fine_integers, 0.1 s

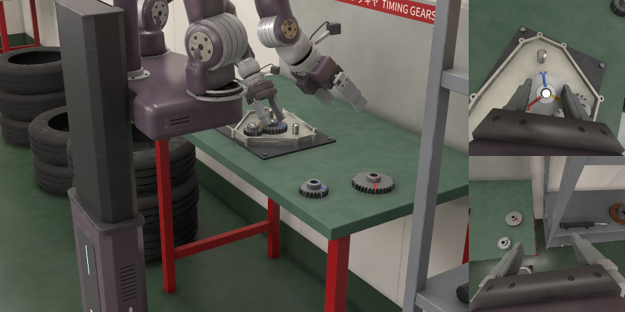R 277 -346 336, 67 -12 -73, 3 -98 19, 94. L 509 262 57, 16 -57 -81, -97 -26 -1, 59. Base. Camera -604 -1395 797, 46 79 -40, 86 -51 -1
27674,-34592,33622,27776,1381,10643,9400,50859,26192,5696,21235,-16336,6958,5858,0,0,0

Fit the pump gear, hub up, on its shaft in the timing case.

27660,-34577,33634,27785,1374,10651,9400,50819,26035,6296,21237,-16347,6967,5858,-17,10,0
